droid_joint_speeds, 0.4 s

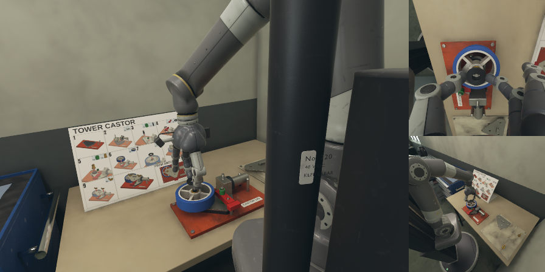R joints -18 1 24 125 -18 65 6, 345 258 112, -1 -1 -100, 95 32 -1, 37, tips 0 -33 175, 30 99 175, 0 28 177, -30 103 173. Torso joints 678. Base. Camera -244 256 435, 95 -7 -31, -9 -99 -6

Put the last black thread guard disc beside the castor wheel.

[0.02, 0.00, -0.01, 0.02, 0.06, -0.04, -0.03, 0.85, 0.000, 0.000, 0.000, 0.000, 0.000, 0.000, 0.000, 0.000, 0.000, 0.000, 0.000, 0.000, 0.000, 0.000, 0.000, 0.000]
